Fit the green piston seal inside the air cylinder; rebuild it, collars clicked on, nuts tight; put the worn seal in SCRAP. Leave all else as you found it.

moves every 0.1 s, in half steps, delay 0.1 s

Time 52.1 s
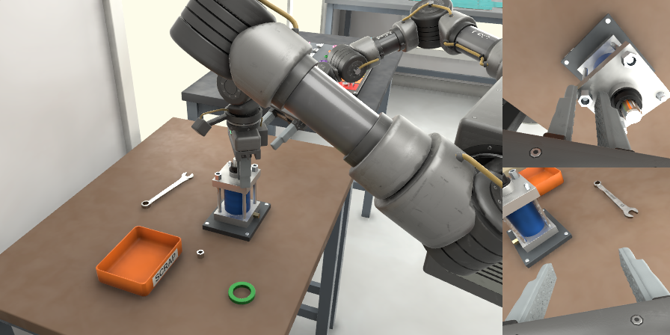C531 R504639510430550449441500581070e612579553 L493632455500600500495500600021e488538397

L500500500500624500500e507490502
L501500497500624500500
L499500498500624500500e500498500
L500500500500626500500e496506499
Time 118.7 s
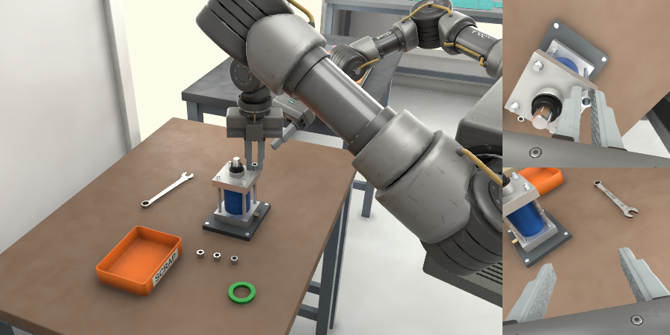C531 R504639510430550449441500581070e612579553 L499632468500600500600500508012e495538410

L500498500500378500500
L500498500500376500500
L500498500500378500500
L500496500500376500500e489518499
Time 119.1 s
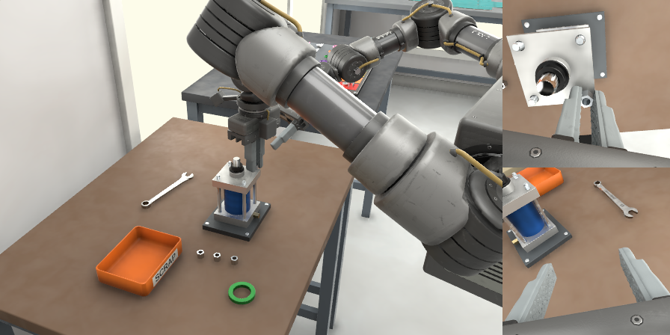C531 R504639510430550449441500581070e612579553 L499632468500600500558500582012e491543409

L500496500500376500500e497502499
L500496500500376500500e502498499
L500494500500376500500e504492501
L500494500500378500500e502496499
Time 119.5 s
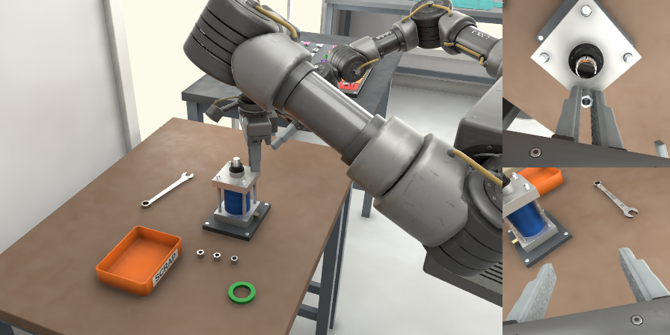C531 R504639510430550449441500581070e612579553 L499632468500600500475500597012e490545409

L500492500500382500500e500498500
L500492500500396500500e504492499
L502494499500434500500e506490500
L502500499500474500500
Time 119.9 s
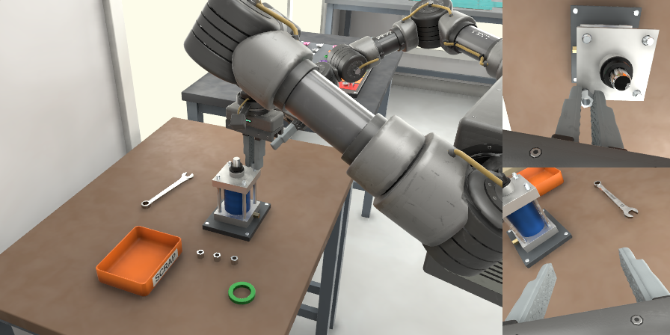C531 R504639510430550449441500581070e612579553 L498631468500600500414500551012e490544409

hold
hold
hold
L500470494500514500500
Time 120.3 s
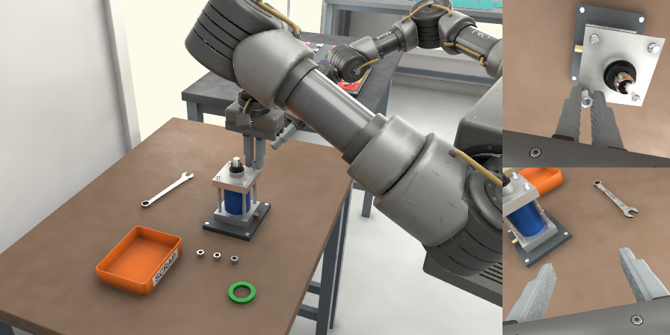C531 R504639510430550449441500581070e612579553 L499631468500600500412500547012e490543409

L499444485500528500500
L498446458500542500500
L497476431498550501500
L493518407500562500500
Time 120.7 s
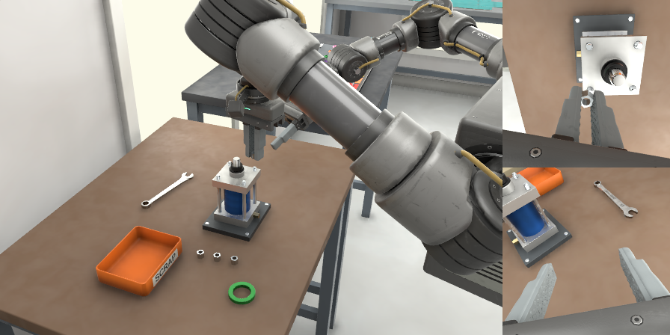C531 R504639511430550449441500581070e612579553 L499623463500600500424500565012e491538404

L491552395500574500500
L494576396499578498500e456526428
L494586403498578501500
L497594412498578501500
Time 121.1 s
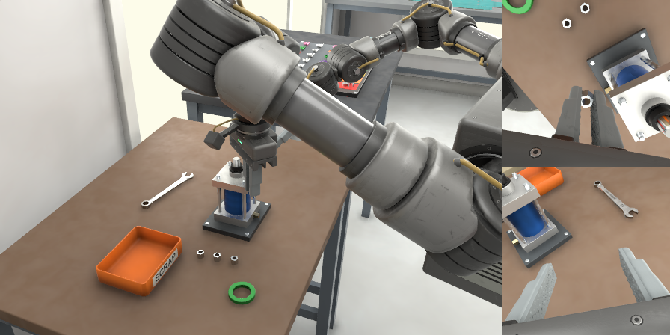C531 R504639510430550449441500581070e612579553 L497634442500600500466500594012e483539388

L497598423500576500500
L496596440500570500500
L496588457500558500500e475556490
L499568479500536500500
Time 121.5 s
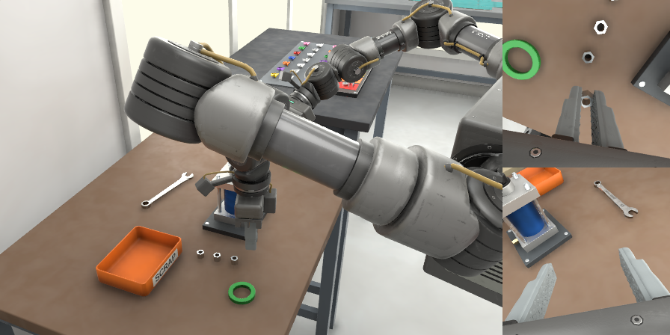C531 R504639510430550449441500581070e612579553 L496653428500600500517500599012e475551380

L502550493
L500526500
hold
hold
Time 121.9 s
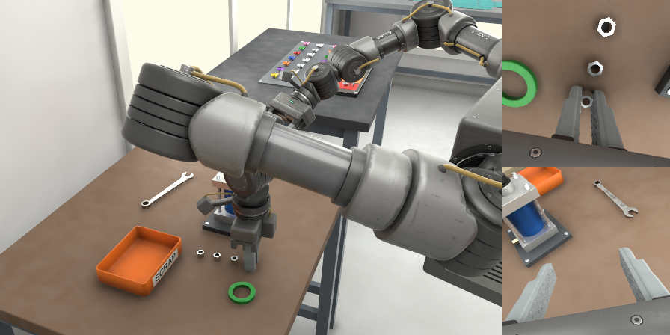C531 R504639510430550449441500581070e612579553 L496662426500600500527500596012e473558381

hold
L500502500500500500512
hold
hold
hold
